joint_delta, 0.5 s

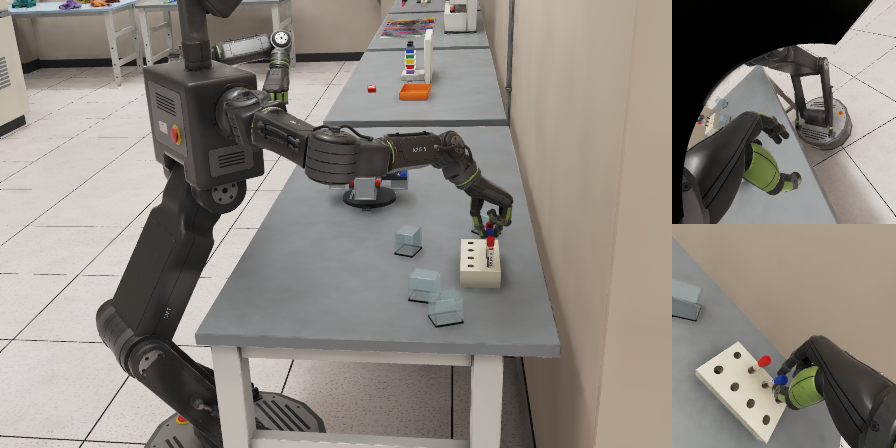R joints 103 95 -113 104 59 -53 48, 422 -540 952, -1 -1 -100, 89 -45 0, 4, tips 15 31 124, 16 57 125, 7 43 72, -10 40 64, -21 39 58. L joints 88 67 -81 86 125 -109 -105, 386 359 1045, 0 0 -100, 67 74 0, 55, tips 15 -12 124, 24 -81 125, 6 -82 126, -10 -40 66, -22 -39 59. Torso joints 452. Base. Camera -639 -1641 1606, 48 79 -38, 84 -54 -5

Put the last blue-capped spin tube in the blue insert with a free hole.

R519508544511531445466496t501513496i502488495m500500494r500500494l501501496 L500500500500500500500501t499501500i500499500m500499500r500500500l500500500 B500500500
